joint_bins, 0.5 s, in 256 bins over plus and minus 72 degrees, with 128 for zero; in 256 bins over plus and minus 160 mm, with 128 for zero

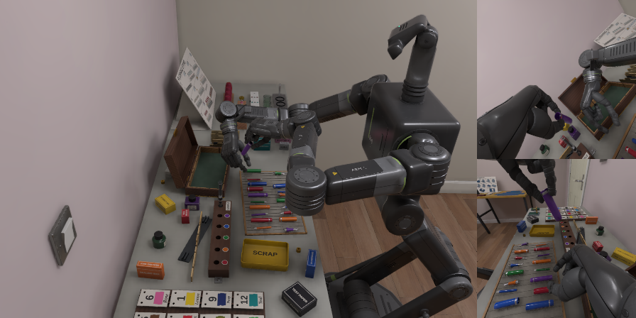R joints 52 27 -32 64 93 -100 -32, 471 -158 115, -56 22 -80, 36 93 1, 11, tips 15 28 124, 15 65 126, 6 43 74, -10 40 66, -22 39 60. L joints 88 19 -88 121 22 -81 81, 460 -77 264, 46 -17 -87, -79 37 -49, 3, tips 16 -35 124, 16 -60 126, 6 -45 63, -10 -43 56, -22 -42 51. Torso joints 313. Base. Camera 493 1087 980, 0 -83 -56, -100 -2 2

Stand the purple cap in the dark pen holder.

128 128 128 128 128 128 128 30 128 128 128 128 128 128 128 128 128 128 128 128 128 128 128 129 141 128 97 178 152 83 0 128 128 128 128 128 128 128 128 128 128 128 128 128 128 128 129 128 128 128
